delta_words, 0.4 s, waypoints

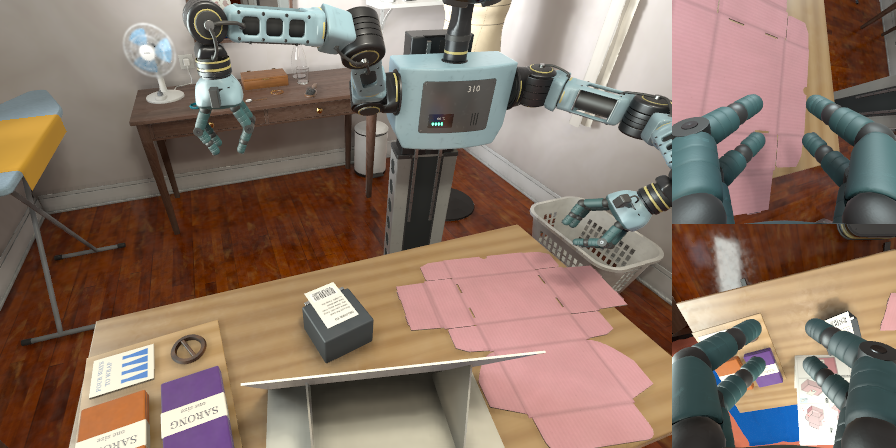R -219 336 729, 0 100 0, 100 0 9, 34, tips 19 -25 131, 19 25 131, -19 25 131, -19 -25 131. L 526 544 692, -63 73 25, -18 -45 87, 34, tips 19 25 131, 19 -25 131, -19 -25 131, -19 25 131. Base. Camera 1520, -1 60 80, 100 2 0

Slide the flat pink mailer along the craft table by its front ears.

R up 1 away 1 tipaway 0 open 1t500499501i500501500m500501500r500499500 L right 42 down 57 away 44 tipnear 31 cw 14 tipleft 19 open 1t500500500i500499500m500499500r500501500 B500500500
